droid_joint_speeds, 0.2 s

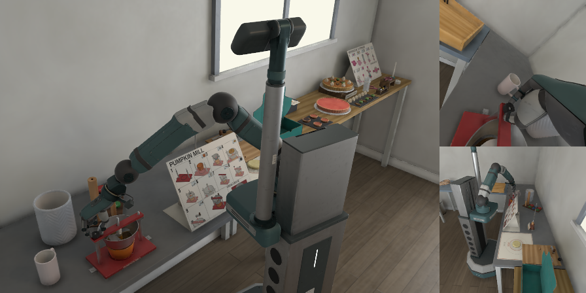R joints -77 38 88 15 0, 190 656 145, 1 3 -100, 21 98 3, 8, tips 11 31 124, 16 63 125, 6 44 63. Torso joints 569. Base. Camera -878 866 1039, 74 -47 -48, -53 -85 2

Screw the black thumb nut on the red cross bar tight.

[0.00, 0.00, 0.00, 0.00, 0.00, 1.00, 0.000, 0.000, 0.000, 0.000, 0.000, 0.000, 0.000, 0.000, 0.000, 0.000, 0.000, 0.000, 0.00]
